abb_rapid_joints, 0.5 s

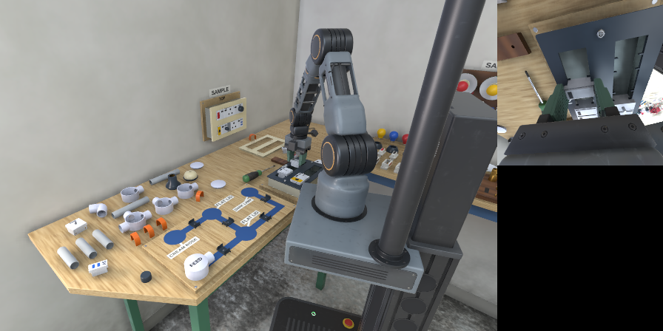R joints 63 30 119 0 31 -130, 239 -350 85, 0 0 -100, -92 39 0, 45. Torso joints 577. Base. Camera 100 751 626, 27 -84 -46, -95 -30 0
MoveAbsJ [62.9,30.3,118.8,0.1,30.8,-130.0], vmax, fine, tool0;
g_MoveTo 44.7;
Set_torso [577.1];
Set_base [0.0,0.0,0.0];

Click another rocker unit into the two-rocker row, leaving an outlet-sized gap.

MoveAbsJ [63.0,33.7,118.2,0.1,28.1,-130.0], vmax, fine, tool0;
g_MoveTo 31.7;
